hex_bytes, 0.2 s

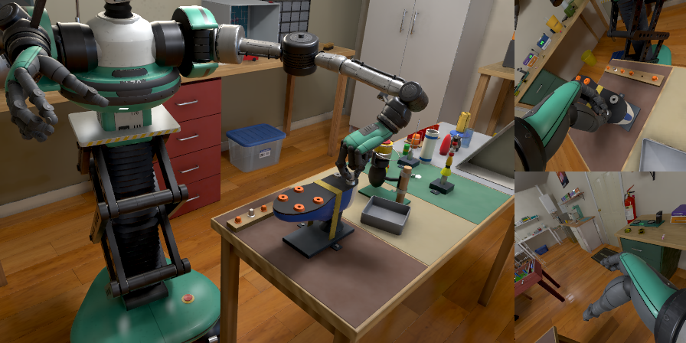R -254 205 558, 81 54 -25, -26 -6 -96, 96, tips 15 -12 123, 21 106 124, 4 106 125, -13 107 122, -28 104 102. L 254 442 859, 0 100 1, 99 0 17, 6, tips 16 -36 124, 24 -56 125, 6 -58 125, -10 -43 56, -22 -42 51. Base. Camera 614, 2 46 89, 100 -5 0

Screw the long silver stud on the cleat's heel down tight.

8008008008008008000008008008008008008008008008008008008008008008008058027FA7F780173FEB880C8428158067E78068007E7806800800800800800800800800800
